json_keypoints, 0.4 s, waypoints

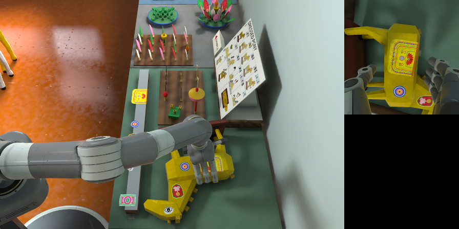R 720 -157 113, 20 4 -98, -36 -93 -11, 132, tips 0 -79 176, 30 77 178, 0 77 178, -30 77 178. Base. Camera 279 -698 1266, 31 55 -78, 87 -50 -1
{"arm": {"points": [696.4, -161.7, 230.4, 747.4, -86.1, 121.4, 693.3, -227.4, 104.5], "thumb": [0.0, -78.9, 176.0], "index": [30.3, 77.0, 178.2], "middle": [0.0, 76.6, 178.2], "ring": [-30.3, 76.9, 178.3]}, "base": [0.0, 0.0, 0.000]}

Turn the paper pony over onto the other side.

{"arm": {"points": [708.9, -158.9, 171.9, 760.1, -83.0, 62.9, 705.9, -225.0, 45.9], "thumb": [0.0, -79.4, 176.1], "index": [30.3, 77.4, 178.2], "middle": [0.0, 77.0, 178.1], "ring": [-30.3, 77.2, 178.2]}}
